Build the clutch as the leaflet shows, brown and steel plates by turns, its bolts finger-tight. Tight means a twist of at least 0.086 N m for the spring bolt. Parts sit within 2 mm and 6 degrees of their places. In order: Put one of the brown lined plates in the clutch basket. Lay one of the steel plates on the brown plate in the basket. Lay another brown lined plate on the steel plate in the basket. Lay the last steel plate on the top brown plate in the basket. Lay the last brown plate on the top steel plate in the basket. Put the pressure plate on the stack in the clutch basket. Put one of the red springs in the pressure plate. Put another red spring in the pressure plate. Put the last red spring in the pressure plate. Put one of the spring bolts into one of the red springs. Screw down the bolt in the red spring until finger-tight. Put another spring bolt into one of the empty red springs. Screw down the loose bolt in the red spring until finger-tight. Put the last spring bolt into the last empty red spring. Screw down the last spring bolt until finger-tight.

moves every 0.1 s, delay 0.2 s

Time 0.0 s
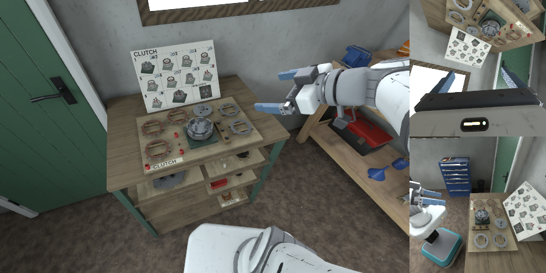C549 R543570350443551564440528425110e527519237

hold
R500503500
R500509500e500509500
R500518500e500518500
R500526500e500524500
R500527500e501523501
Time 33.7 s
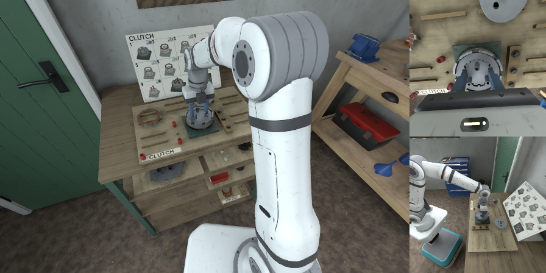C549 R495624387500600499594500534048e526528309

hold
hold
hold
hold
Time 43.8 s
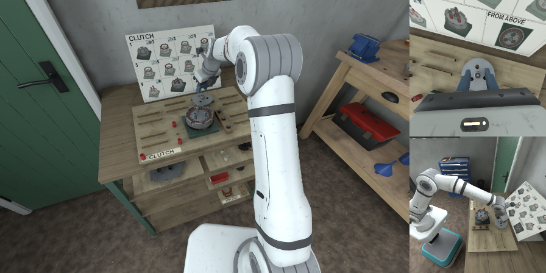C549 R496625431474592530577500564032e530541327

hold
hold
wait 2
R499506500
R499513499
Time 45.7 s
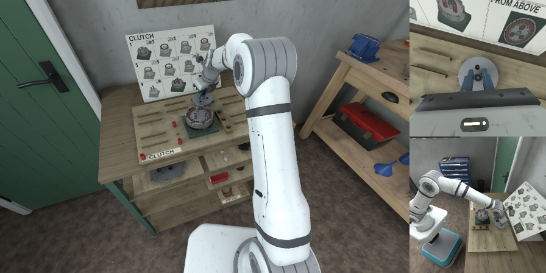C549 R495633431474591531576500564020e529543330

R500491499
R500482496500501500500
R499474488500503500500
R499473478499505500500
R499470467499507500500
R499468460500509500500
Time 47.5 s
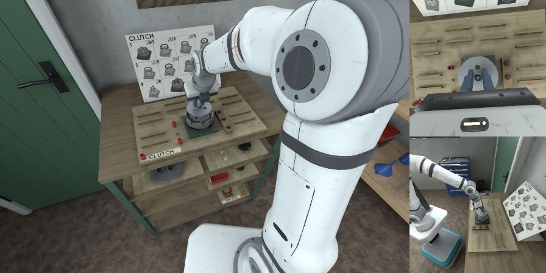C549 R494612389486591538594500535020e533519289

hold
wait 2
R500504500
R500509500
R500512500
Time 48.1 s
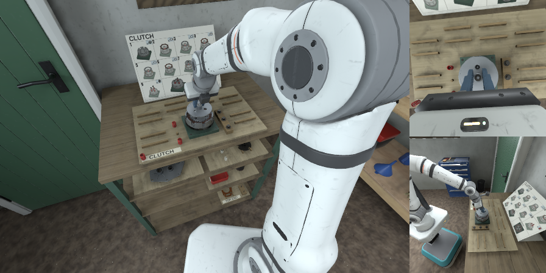C549 R494613389486591538594500535020e533519289

R500512500
R500513500
R500514500
R500511500
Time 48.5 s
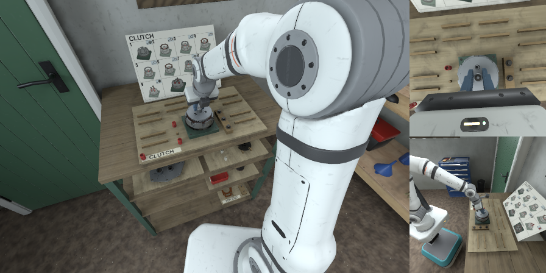C549 R494618389486591538594500535020e532520291

hold
hold
hold
hold
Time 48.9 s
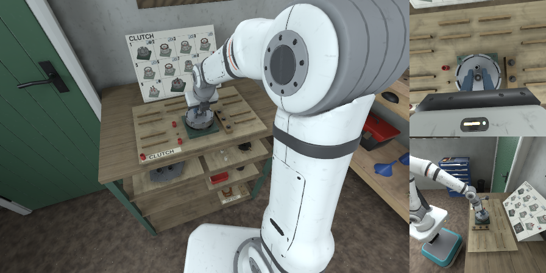C549 R494621389486591538594500535020e531520293

R500500500500500500510
R500500500500500500505
hold
hold
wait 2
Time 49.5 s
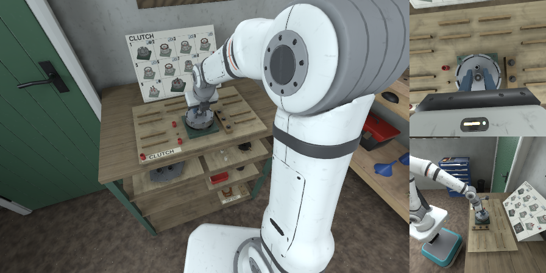C549 R494621389486591538594500535025e531520293

R500491500
R499482499
R494478499
R487482498500499500500
R477491498501498501500
R467499496501498501503
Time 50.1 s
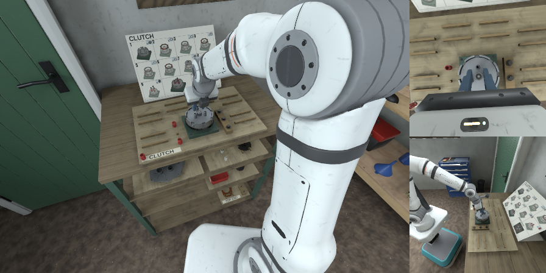C549 R493616389486591538594500535025e532520291

R459510495501498501500
R455518496502497501500
R459522496502497501500
R467521496
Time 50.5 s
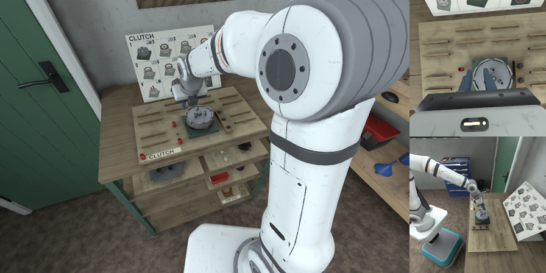C549 R484614388485591539593500537026e528520291

R480521497501498500500
R490521498
R498514499
R499506500
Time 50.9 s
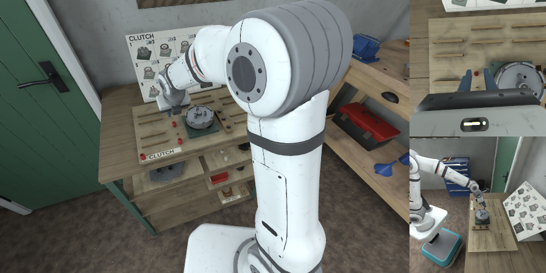C549 R468623386483590540592500540028e522523296

R500501500
R500500500
hold
hold
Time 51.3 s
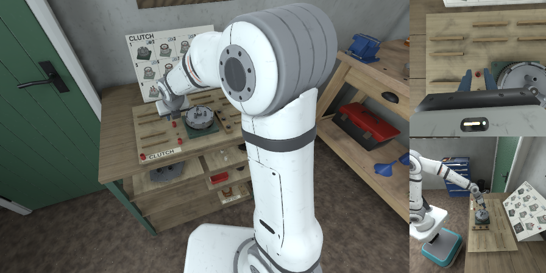C549 R467627386482590540591500541028e520524298

hold
R500505500
R500510499
R500514499
R499514499
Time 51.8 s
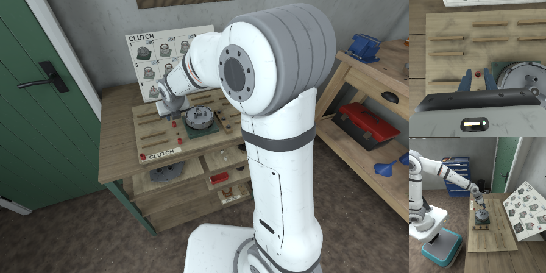C549 R467628386482590541591500541028e520524298

R500510500
R500505500
hold
hold
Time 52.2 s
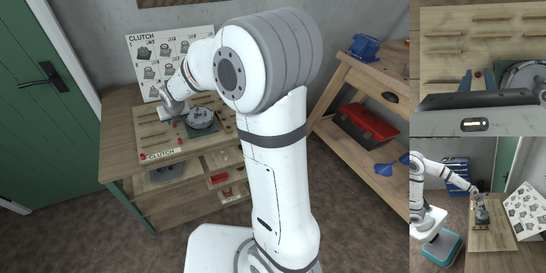C549 R467633386482590540591500541028e519526300

R500500500500500501484
hold
hold
hold
hold
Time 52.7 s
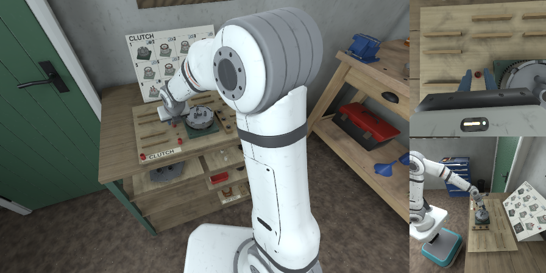C549 R467633386481590540591501541027e519526300

hold
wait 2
R500489500
R501478500
R507468502
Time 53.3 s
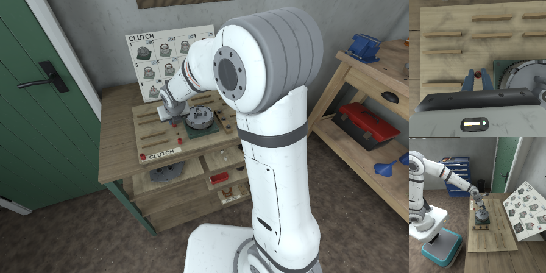C549 R467633386482590540591501541017e519526300

R516466504
R525460508
R532457509
R534460510
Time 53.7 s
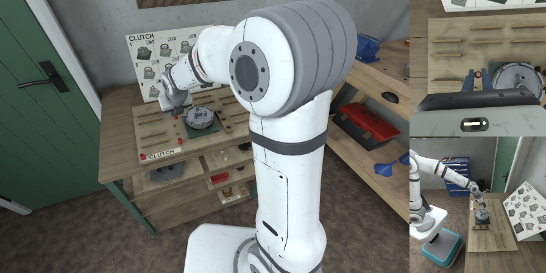C549 R471621387481590540591501541017e523523295

R534468510
R533481510
R531494509
R522508507
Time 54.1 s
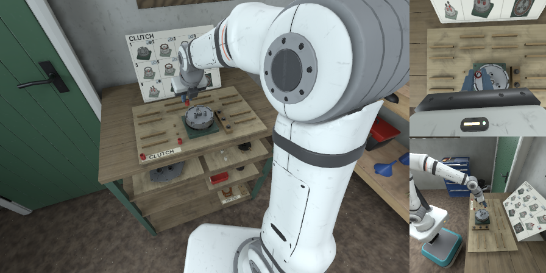C549 R485606391481590540591501541017e530519290

R512516504
R505515501
hold
R500501499
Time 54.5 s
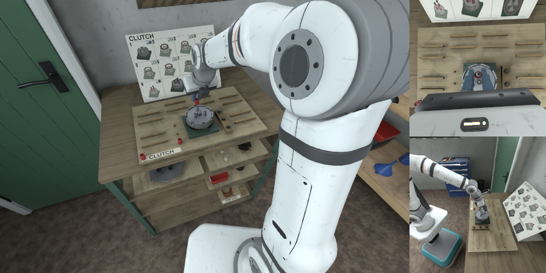C549 R492610394482590540591500541017e533519290

hold
hold
R500500500
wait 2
R500504500
R500507500
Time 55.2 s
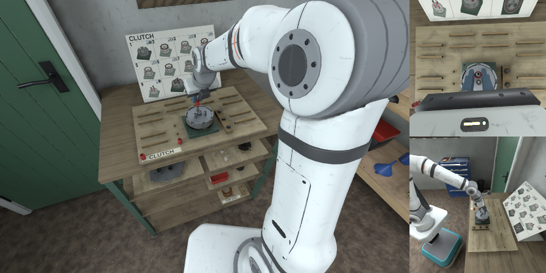C549 R493611393482590540591500541017e533520291

R500509500
R500507500
R500505499
hold
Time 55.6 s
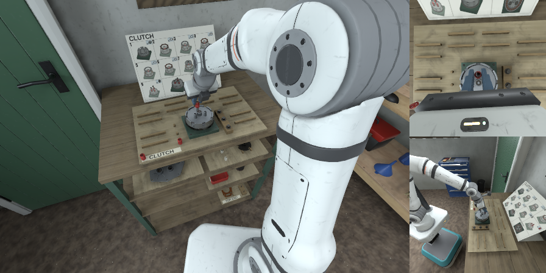C549 R493613394482590541591500541017e532520292

hold
hold
R500504500
R500508500
R500510500
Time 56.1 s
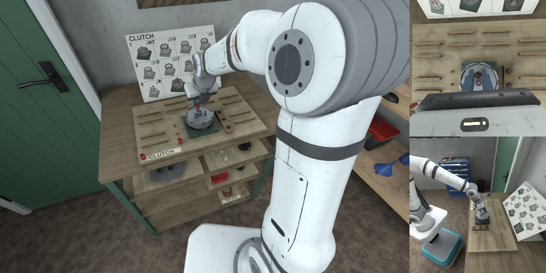C549 R493614393482590540591500541017e532520292

R500508500
hold
hold
R500500500
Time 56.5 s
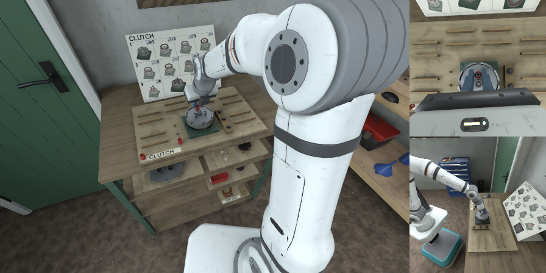C549 R492617393482590540591500541017e532521294

hold
hold
R500500500500500500510
R500500500500500500506
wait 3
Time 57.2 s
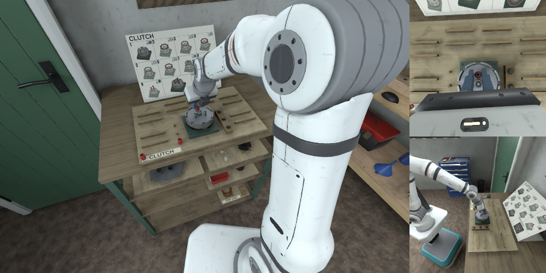C549 R492618394482590540591500541022e532521294

hold
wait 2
R500491499
R499483497
R494482489500498500500
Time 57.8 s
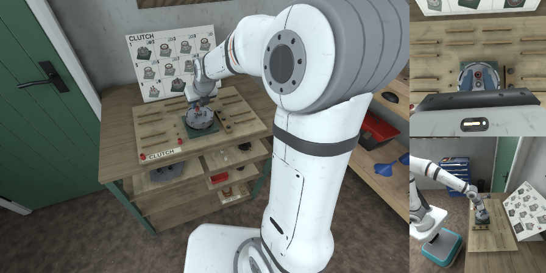C549 R492618394482590540591500541023e532521294

R488489479499497500504
R482498468499495499500
R478506459498494499500
R475514454498493499500
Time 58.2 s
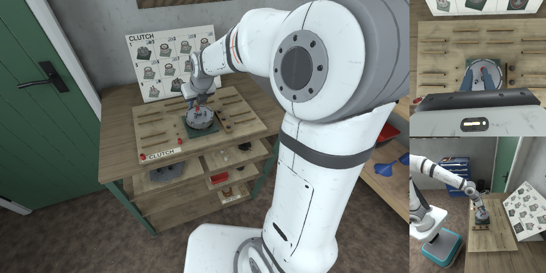C549 R490612388481590539590501543023e533519289

R474520454498493499500
R477521459499493500500
R482520467499494500500
R489521479499496500500
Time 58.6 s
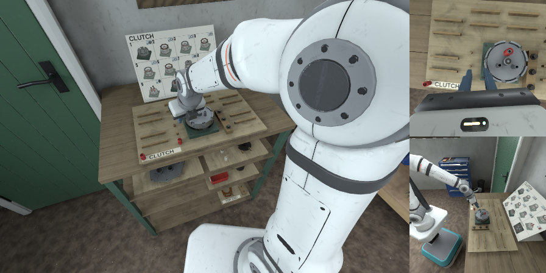C549 R480618370479591536586500551027e533517281

R494522489
R497516496
R499507499
hold
